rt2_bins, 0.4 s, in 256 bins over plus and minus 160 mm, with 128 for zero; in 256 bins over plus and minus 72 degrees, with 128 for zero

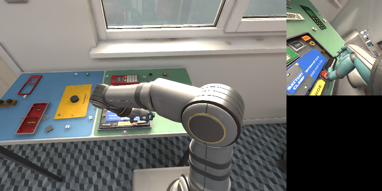R 326 140 825, 0 -11 -99, 0 -99 11, 25, tips 13 13 91, 14 64 92, 5 38 53. Base. Head -3 48. Camera 18 155 1326, 67 -4 -74, -5 -100 0

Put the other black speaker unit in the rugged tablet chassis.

0 128 128 122 128 128 128 225 128 128 128 128 128 128 128 128 128 128 128 128 128 128
